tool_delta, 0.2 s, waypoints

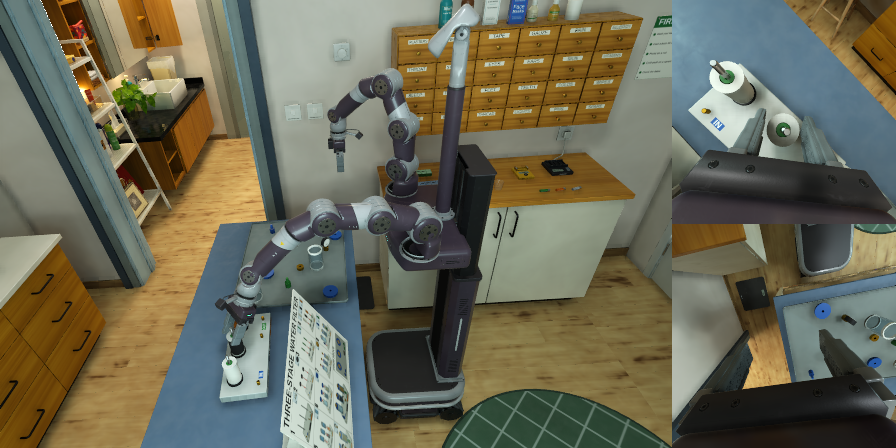R -32 810 1554, 0 100 0, 3 0 -100, 94. L -389 992 797, -41 85 -33, -63 0 77, 50. Base. Camera 1111, -4 59 81, 100 6 0

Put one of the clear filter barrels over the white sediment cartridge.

R501500500 L515502470500500500500 B500500500
